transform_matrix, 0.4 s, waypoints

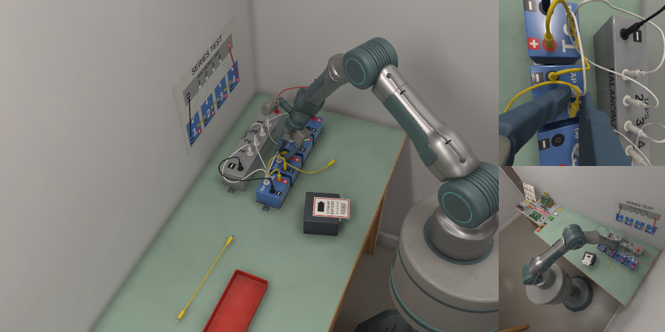R 682 -158 83, 31 24 -92, 94 -22 26, 19. Camera -12 893 1447, 41 -52 -75, -83 -56 -7
matrix: 0.134 0.942 0.308 0.682 0.945 -0.215 0.245 -0.158 0.297 0.259 -0.919 0.083; gripper: 0.019

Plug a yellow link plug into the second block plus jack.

matrix: 0.134 0.942 0.308 0.682 0.945 -0.215 0.245 -0.158 0.297 0.258 -0.919 0.083; gripper: 0.000
